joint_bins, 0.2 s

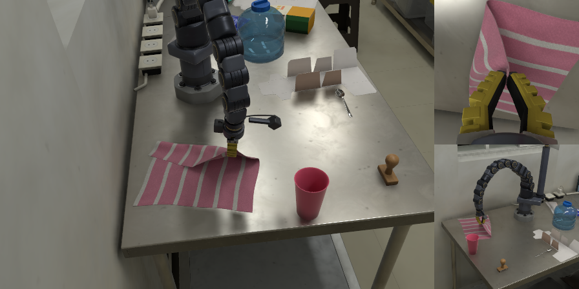R joints 26 18 8 20 -14 20 -63, 345 -244 105, -19 9 -98, 54 -82 -18, 0. Camera 827 -797 791, -51 53 -68, 76 64 -7

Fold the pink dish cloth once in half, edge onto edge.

123 130 134 121 134 135 116 0
